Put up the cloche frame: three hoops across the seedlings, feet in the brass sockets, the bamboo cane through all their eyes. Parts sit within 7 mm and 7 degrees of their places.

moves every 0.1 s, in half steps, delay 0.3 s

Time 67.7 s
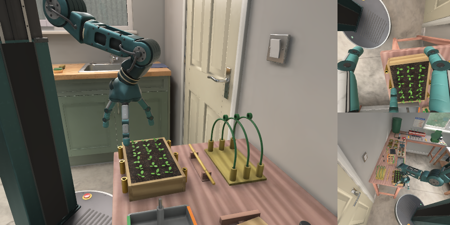C520 R472572403500600500592500460148t500416653i573542653m427542653e431487416

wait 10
R504498499499498498500t500506500i495497500m505497500
R509494496500498494500t500512500i490494500m510494500
R515492494500496489500t500511500i490494500m510494500
R517490493499496487500t500509500i491495500m509495500
R520488492499494486500t500506500i491495500m509495500
R523488493498494484500t500505500i491495500m509495500
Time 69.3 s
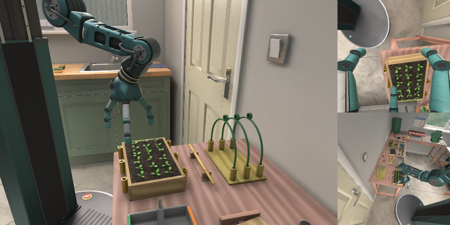C520 R473571402503600500592497461134t500425653i565538653m435538653e431487417

R525488492498494484500t500505500i491495500m509495500
R526486490498494484500t500507500i491495500m509495500
R528484489499494481500t500508500i491495500m509495500
R528486489499492481500t500508500i490494500m510494500
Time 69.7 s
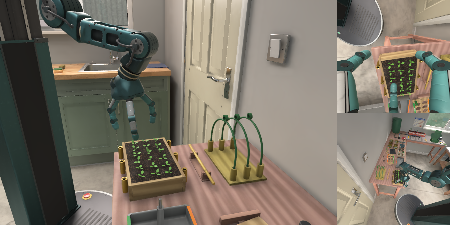C520 R478569401514599499593487465112t500433653i555532653m445532653e428488417

R526486490497492482500t500508499i490494499m510494499
R527486492497492482500t500508500i490494495m510494495
R527486492499494481500t500508500i490494490m510494490
R526486490499494481500t500509500i489494485m511494485
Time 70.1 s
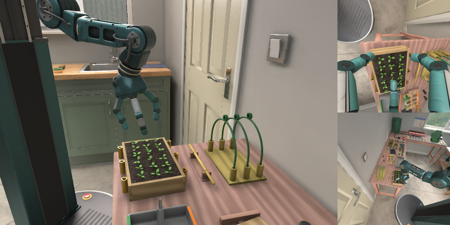C520 R484565399526596499592475470089t500442653i544525653m456525653e426488418

R526486490499494481500t500512494i490494489m510494489
R528486489497492482500t500512490i491495494m509495494
R528486489497492482500t500511487i496497498m504497498
R526486490497494482500t500511489i497498499m503498499
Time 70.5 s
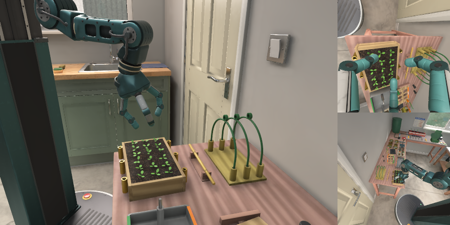C520 R490562397539592500589462475060t500453652i529517640m471517640e424489418

R527488492499494481500t500509493i497498499m503498499
R526488490499494481500t500507497
R526486490499492481500t500505500
R526486490497492482500t500495503i497498498m503498498
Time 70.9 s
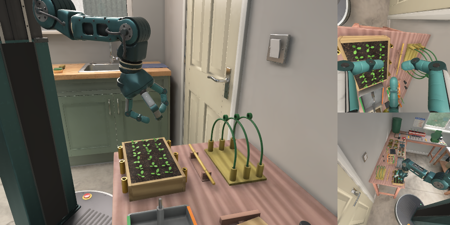C520 R496559395551586500584450480040t500469638i523514637m477514637e423489418

R526486490498494484500t500494501i499500500m501500500
R529486491500494483500t500501499
R529486491499492481500t500506497i499499500m501499500
R528488489497492482500t500510496i494497497m506497497
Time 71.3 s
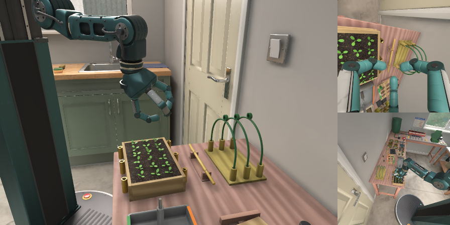C520 R502556392562579502578439485034t500471638i520512636m480512636e422489418

R526488490497494482500t500499499i501500500m499500500
R526486490499494481500t500500501i501501501m499501501
R526486490499494481500t500499502i504502502m496502502
R528486489499494481500i502501501m498501501
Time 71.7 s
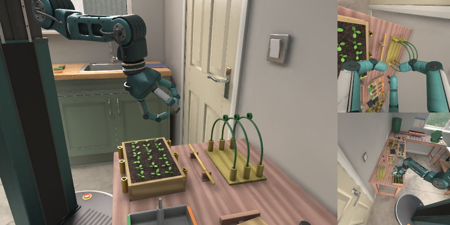C520 R508553390571570505570430490026t500477635i518510635m482510635e423489418

R527488492498494484500t500501500
R522490491499494486500
R520490492499494486500
R517492493497496488500
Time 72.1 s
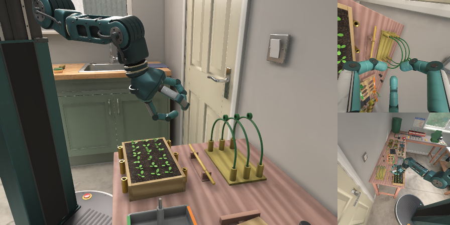C520 R514550388580560508560421493032t500475637i521512636m479512636e423489417

R511494496499496492500
R509494496500498494500
hold
hold
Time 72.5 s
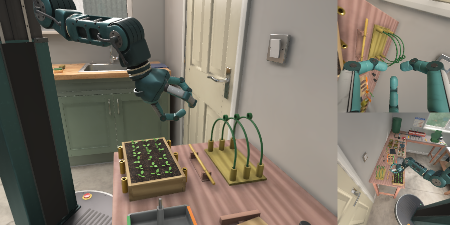C520 R518548387584553510553415496032t500476636i521512636m479512636e425488415

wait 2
R499500498 B500500501
B500500503
R499500496 B500500504
R499500496 B500500506
R498500494500502500500 B500500507
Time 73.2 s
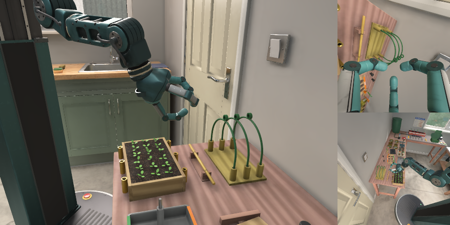C520 R519548387585551511551414497032t500476636i521512636m479512636e425488415

R497500493 B500500508
R496500489500502500500 B500500509
R495500487500504500500 B500500511
R496500484 B500500512
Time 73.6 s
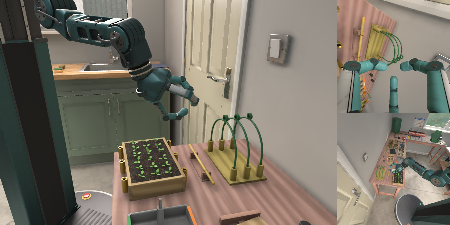C520 R519548388585551512551414497032t500476636i521512636m479512636e425488415

R495500483500504500500 B500500513
R492500480500504500500 B500500514
R491500478500506500500 B500500515
R491500478500506500500 B500500516
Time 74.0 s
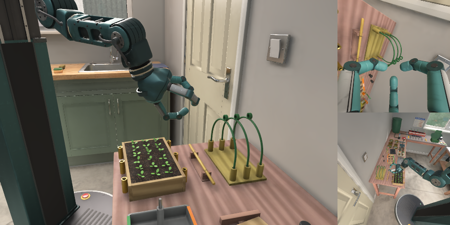C520 R520548389585551513551414498032t500476636i521512636m479512636e426488416

R492500475500506500500 B500500517
R492500473500506500500 B500500519
R491500471500508500500 B500500520
R488500470500508500500 B500500520
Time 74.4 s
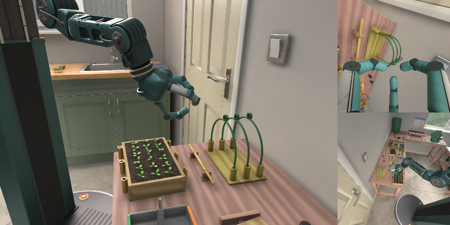C520 R520548389585551513551414498032t500476636i521512636m479512636e426488417

R487500467500508500500 B500500521
R488500464500508500500 B500500522
R488500464500508500500 B500500523
R488500464498508501500 B500500523
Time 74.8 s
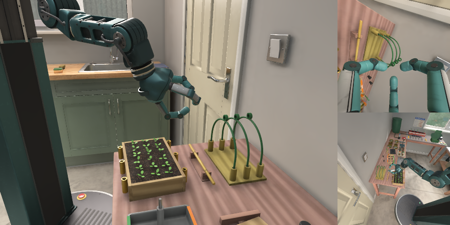C520 R520548390585551514551414498032t500476636i521512636m479512636e427488417

R486500460498510501500 B500500523
R486500460500510500500 B500500524
R485500461500510500500 B500500525
R485500461500510500500 B500500525
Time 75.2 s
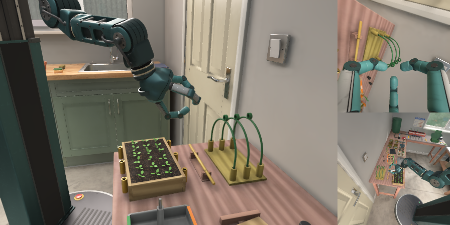C520 R521548391585551515551414499032t500476636i521512636m479512636e427488418

R486500458500510500500 B500500525
R485500456500510500500 B500500526
R485500456500510500500 B500500526
R485500456500510500500 B500500526
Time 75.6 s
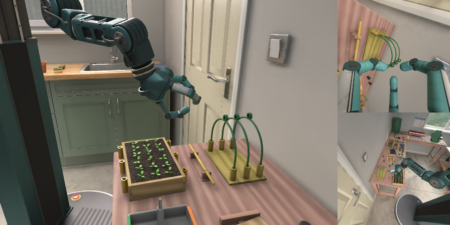C520 R521548391585551514551414499032t500476636i521512636m479512636e428488419

R485500456500512500500 B500500526
R484500455500512500500 B500500526
R484500455500512500500 B500500526
R484500455498510501500 B500500526
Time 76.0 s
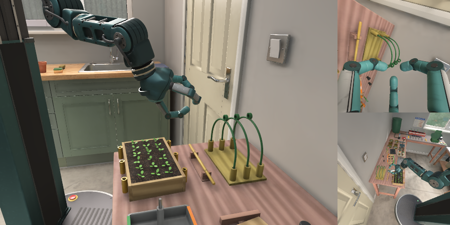C520 R521548391585550515551414499032t500476636i521512636m479512636e428488420

R485500456498510501500 B500500526
R485500456500510500500 B500500525
R485500456500510500500 B500500524
R485500456500510500500 B500500524
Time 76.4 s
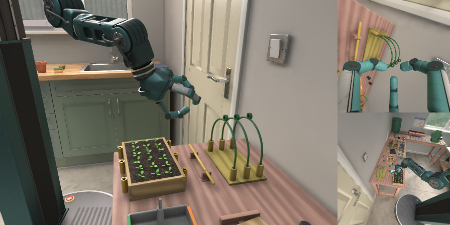C520 R521548391585551515551414499032t500476636i521512636m479512636e429488421

R485500456500512500500 B500500524
R486500458500512500500 B500500523
R486500460500510500500 B500500522
R486500460500508500500 B500500522
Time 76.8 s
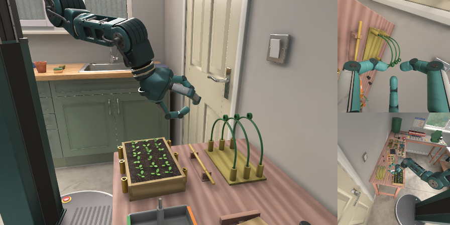C520 R521548391585551515551414499032t500476636i521512636m479512636e430487421

R487500462500508500500 B500500522
R488498464500510500500 B500500520
R486500465500510500500 B500500519
R486500465500508500500 B500500518
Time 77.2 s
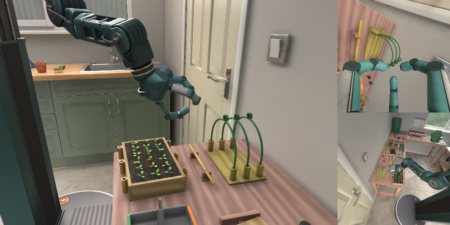C520 R520548390585550514551414499032t500476636i521512636m479512636e430487422

R489500466500508500500 B500500518
R489500468498508501500 B500500517
R488500470499508503500 B500500515
R489500472500506500500 B500500514
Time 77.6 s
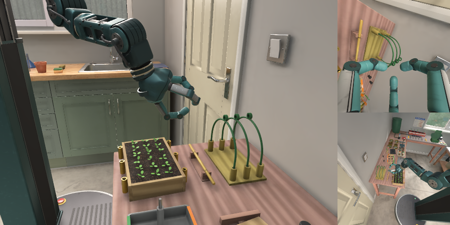C520 R520548390585550514551414498032t500476636i521512636m479512636e430487422

R492500473500506500500 B500500513
R490500476500506500500 B500500512
R491500478500506500500 B500500510
R492500480500506500500 B500500509
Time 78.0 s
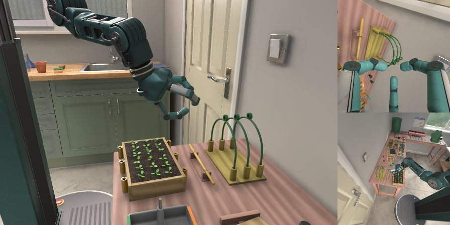C520 R520548389585551513551414498032t500476636i521512636m479512636e431487422

R495500481 B500500508
R496500484500504500500 B500500507
R495500487500504500500 B500500505
R496500489 B500500504
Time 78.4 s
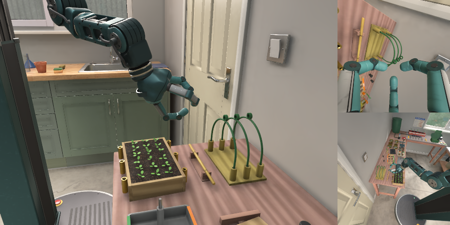C520 R519548388585551512551414497032t500476636i521512636m479512636e431487422

R496498489500502500500 B500500503
R497498493500502500500
R498500494
R499502496
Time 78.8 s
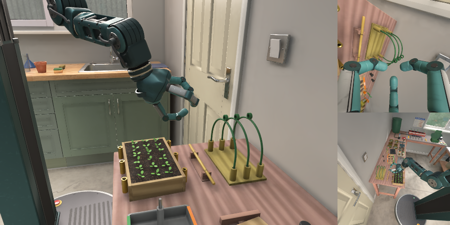C520 R519548387585551511551414497032t500476636i521512636m479512636e431486422

R499500496500502500500
hold
hold
hold
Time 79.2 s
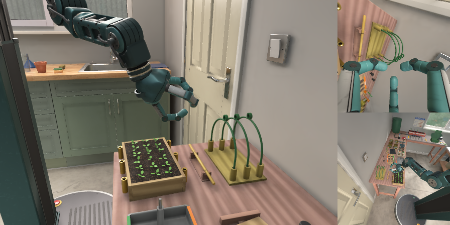C520 R519548386585551511551414497032t500476636i521512636m479512636e431486422

hold
R500498500
Re498510501
Re497518503
Re495524504
Re495528504
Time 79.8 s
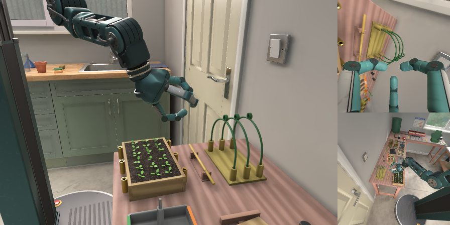C520 R519548386586551510551414496032t500476636i521512636m479512636e431486422

Re495532504
Re495536504
Re497540503
Re497542503
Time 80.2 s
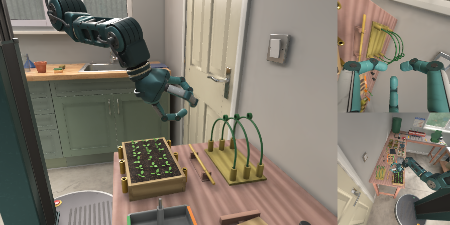C520 R519547385586551510551414496032t500476636i521512636m479512636e430491422

Re498542501
Re500542500
Re502542499
Re501542497
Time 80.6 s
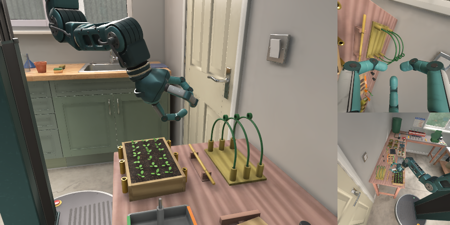C520 R519548386586551510551414496032t500476636i521512636m479512636e429499423

Re503542497
Re505542496
Re505542496
Re507540495
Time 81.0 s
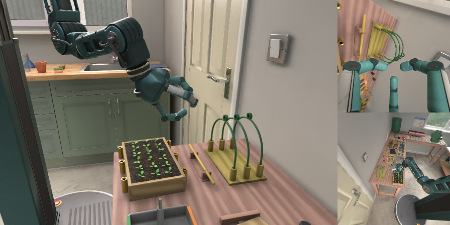C520 R519547386586551510551414496032t500476636i521512636m479512636e429508423

Re507536495
Re505530496
Re505524496
R500502500e503518497
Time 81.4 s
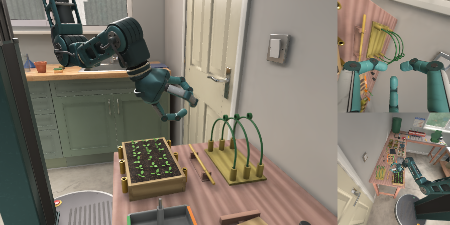C520 R519547386586551510551414496032t500476636i521512636m479512636e430517422

R500502500e503512497
Re502508499
hold
hold
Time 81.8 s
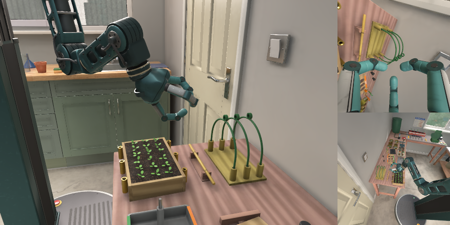C520 R519547386586551510551414496032t500476636i521512636m479512636e431522421

hold
R512508497499496492500
R525516492498494484500
R539524489498490477500
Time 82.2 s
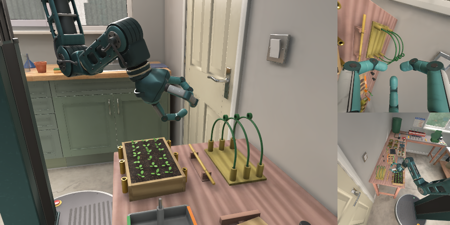C520 R519547386586551510551414496032t500476636i521512636m479512636e431523421

R546528486497488471500
R548532485498488468500
R546530486497488471500
R536522488498490477500
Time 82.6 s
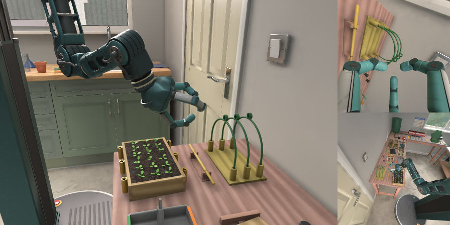C520 R525551384591540515540408500032t500476636i521512636m479512636e432523420

R525514492498494484500
R511508496499498492500
R506504498499500496500
R504502499499500498500
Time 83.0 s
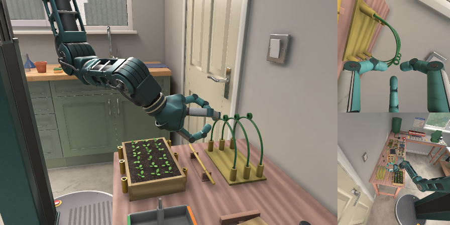C520 R533555382595524521523403504032t500476636i521512636m479512636e435521416

hold
hold
hold
R505500507
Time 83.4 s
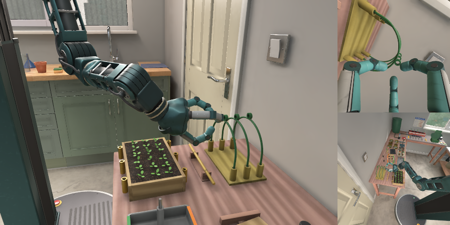C520 R535556381596519522519402505032t500476636i521512636m479512636e436520415

R511500513
R521502515
R527504515
R530504510
R529504508
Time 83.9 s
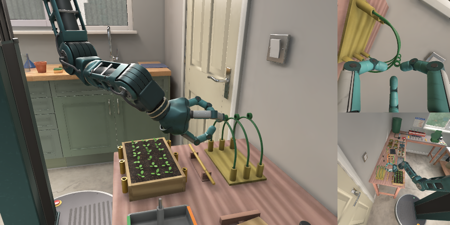C520 R536556382596519522519402504032t500476636i521512636m479512636e437520415

R521504505
R510504503
R504500500
R504500500
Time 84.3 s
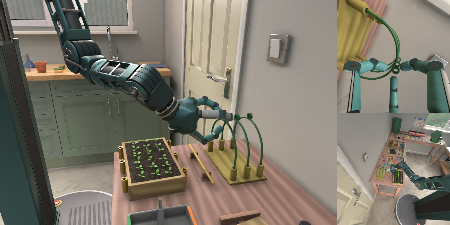C520 R542557385596519522519402504032t500476636i521512636m479512636e440519415

hold
hold
hold
Rt500505500i496498500m504498500
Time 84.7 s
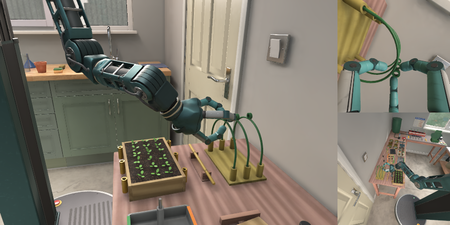C520 R544558385596519522519402504032t500476636i521512636m479512636e441518414

hold
Rt500505500i496498500m504498500
Rt500504500i496498500m504498500
Rt500503500i496498500m504498500
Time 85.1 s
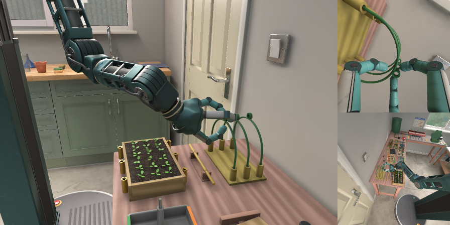C520 R544558385596519522519402504028t500478636i519511636m481511636e442518414

Rt500503500i496498500m504498500
Rt500504500i500500499m500500499
Rt500504500i500500499m500500499
Rt500504500
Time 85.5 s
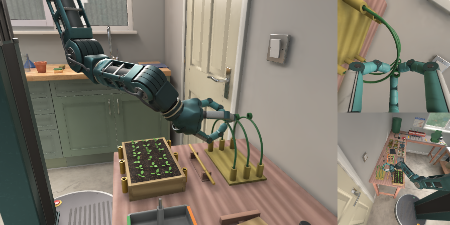C520 R544558385596519522519402504019t500483636i516509637m484509637e442518414

Rt500504500
Rt500504500
Rt500500499i498499499m502499499
Rt500503497i493496496m507496496
